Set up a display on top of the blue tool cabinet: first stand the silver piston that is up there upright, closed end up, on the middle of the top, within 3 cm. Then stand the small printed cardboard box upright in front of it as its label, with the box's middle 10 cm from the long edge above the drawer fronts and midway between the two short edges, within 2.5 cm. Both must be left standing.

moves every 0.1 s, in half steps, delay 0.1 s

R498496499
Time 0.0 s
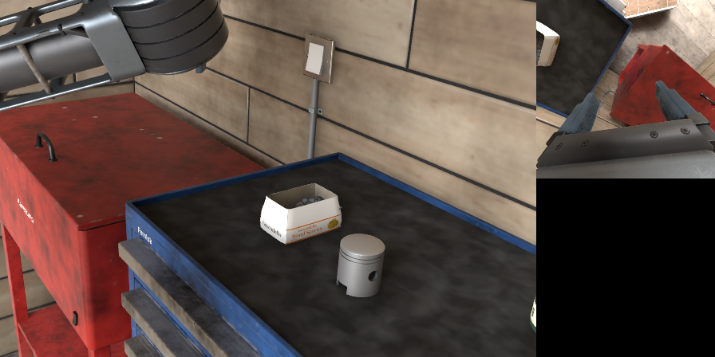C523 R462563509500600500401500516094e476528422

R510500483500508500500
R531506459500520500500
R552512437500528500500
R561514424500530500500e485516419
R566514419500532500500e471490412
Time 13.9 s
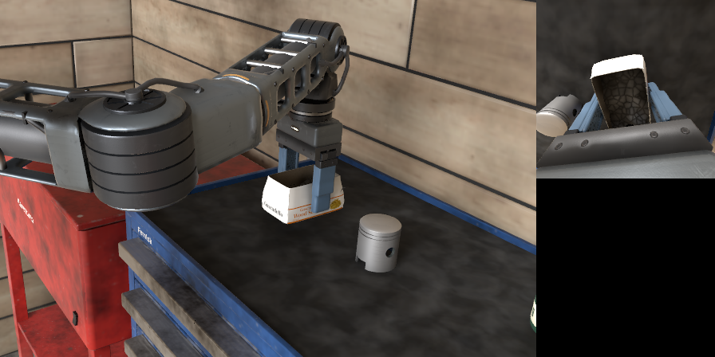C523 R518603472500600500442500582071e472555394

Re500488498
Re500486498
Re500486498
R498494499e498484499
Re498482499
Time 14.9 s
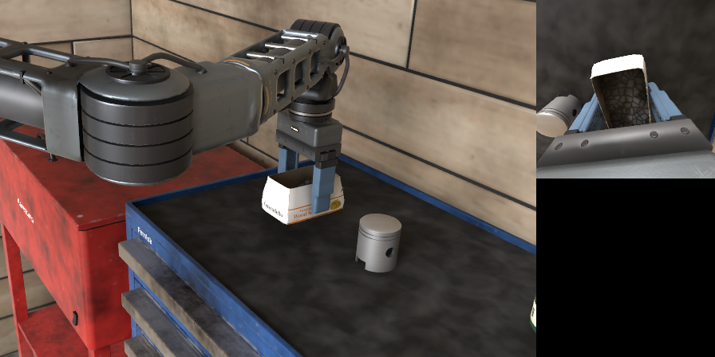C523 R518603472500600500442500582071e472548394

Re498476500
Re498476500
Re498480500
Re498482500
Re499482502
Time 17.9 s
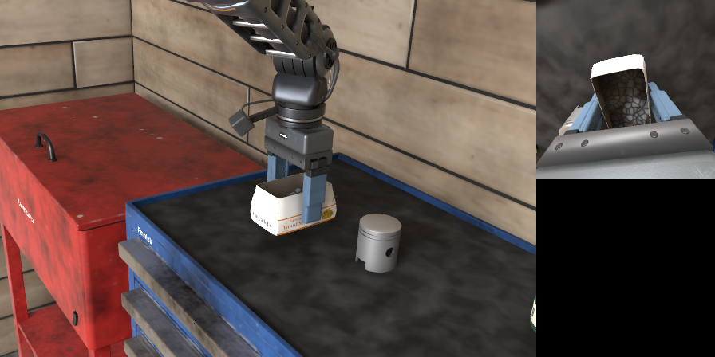C523 R513602459501600500442501581071e471501393

R501490382e452490426
R520500392e464496447
R529516404e481496474
R525532436e497502495
R512542466e504522501
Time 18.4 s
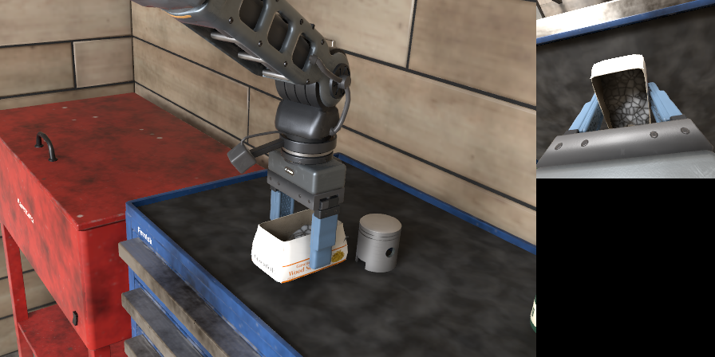C523 R516604432500600500442500581071e460499377

R502536491500498500500e507526504
R500524498500498500523e505516505
R500508500
R498502499
hold
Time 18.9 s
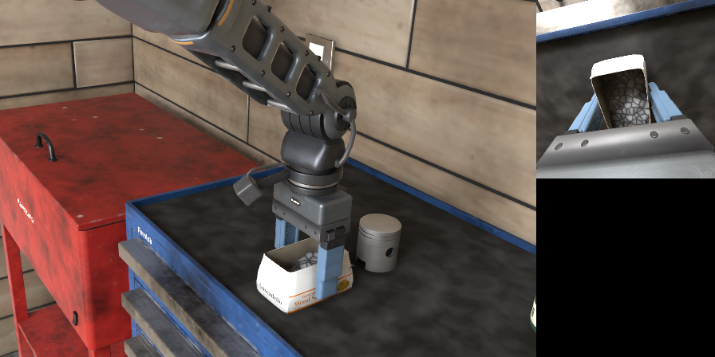C523 R517612429500600500441500581076e462503377

hold
hold
hold
hold
R498466499
R498434500e491452498
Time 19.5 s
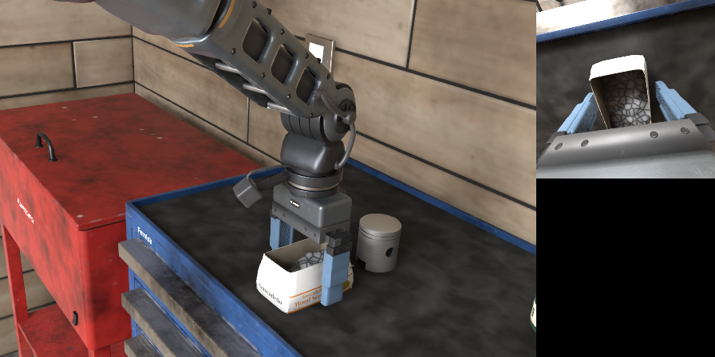C523 R517612429500600500441500581094e462504377

R497406503e489422505
R494396510e486414510
R491400531e490438511
R487414553e496470507
R487436563e503498505
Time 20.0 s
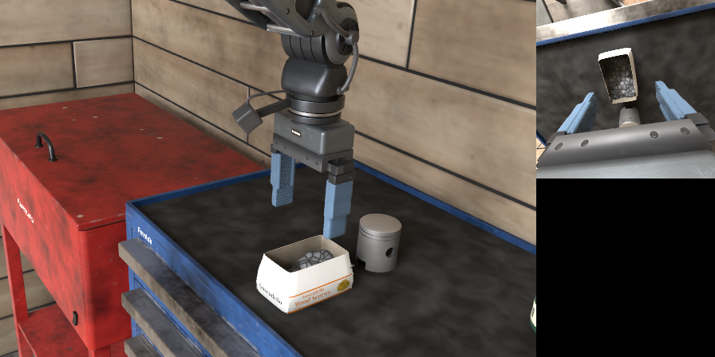C523 R516589434500600500441501581094e459487378

R486454559e511508512
R491476535
hold
hold
hold
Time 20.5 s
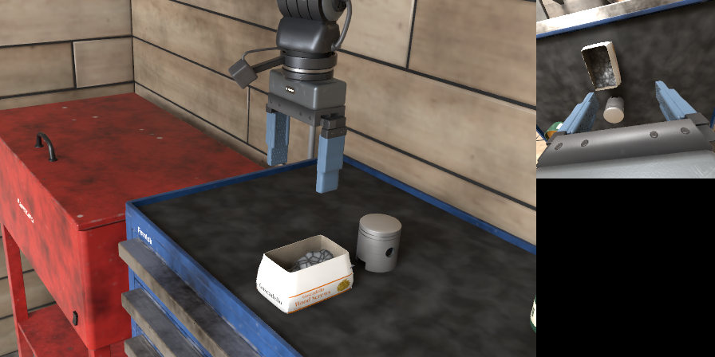C523 R514581444500600500441500581094e460487380

hold
hold
hold
hold
hold
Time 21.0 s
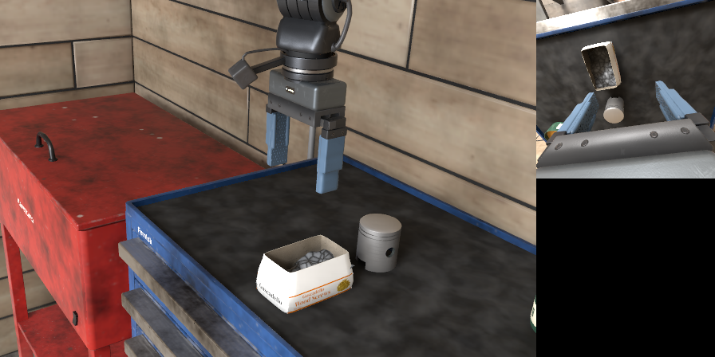C523 R514581444500600500441500581094e460487380

hold
hold
hold
hold
hold
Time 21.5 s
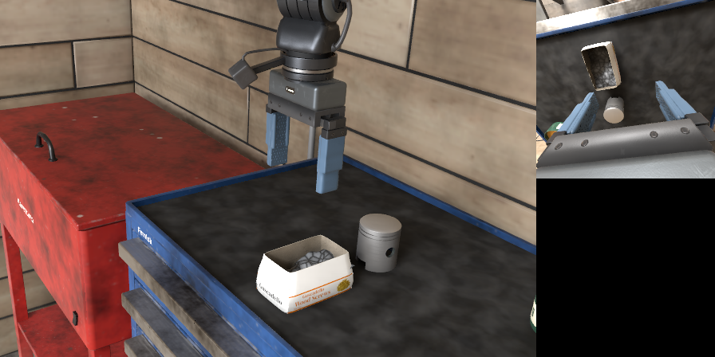C523 R514581444500600500441500581094e460487380

done
